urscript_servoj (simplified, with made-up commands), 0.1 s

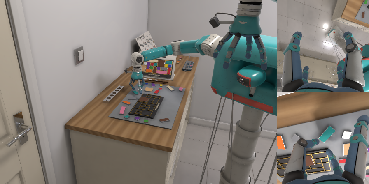R joints -36 68 27 89 -105 82 7, 174 -699 57, -1 0 -100, -88 47 1, 29, tips 0 -22 122, 96 0 109, 0 21 122, -93 0 111. L joints 123 29 -80 51 -60 109 -37, 480 58 501, 0 0 -100, 0 -100 0, 126, tips 0 73 123, 73 0 123, 0 -73 123, -73 0 123. Torso joints 546. Base. Camera 1136 318 695, -62 -65 -43, -73 69 2
right: servoj([-0.6242, 1.1864, 0.4677, 1.5539, -1.8354, 1.4244, 0.1188])
right: rq_move(195)
right: set_thumb([0.000, -0.022, 0.122])
right: set_index([0.096, 0.000, 0.109])
right: set_middle([0.000, 0.021, 0.122])
right: set_ring([-0.093, 0.000, 0.111])
left: servoj([2.1467, 0.5067, -1.3969, 0.8965, -1.0542, 1.8971, -0.6497])
left: rq_move(0)
left: set_thumb([0.000, 0.073, 0.123])
left: set_index([0.073, 0.000, 0.123])
left: set_middle([0.000, -0.073, 0.123])
left: set_ring([-0.073, 0.000, 0.123])
set_torso([0.546])
set_base([0.000, 0.000, 0.0000])

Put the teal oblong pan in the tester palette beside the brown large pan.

right: servoj([-0.6054, 1.1961, 0.4436, 1.4743, -1.8272, 1.3974, -0.0358])
right: rq_move(200)
right: set_thumb([0.000, -0.021, 0.122])
right: set_index([0.095, 0.000, 0.110])
right: set_middle([0.000, 0.019, 0.122])
right: set_ring([-0.096, 0.000, 0.109])
set_base([0.000, 0.000, -0.0002])
